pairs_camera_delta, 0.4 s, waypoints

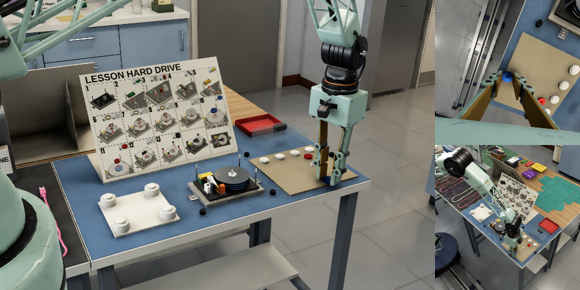R 302 76 1296, -1 90 44, -67 -33 67, 33. Base. Camera 665, 0 -90 -44

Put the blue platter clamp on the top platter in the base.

position x=-36 y=-50 z=-29 rotation rx=+0.2 ry=-0.1 rz=-0.3 grip=-13 | base forward=+0 left=+0 turn_left=+0.0
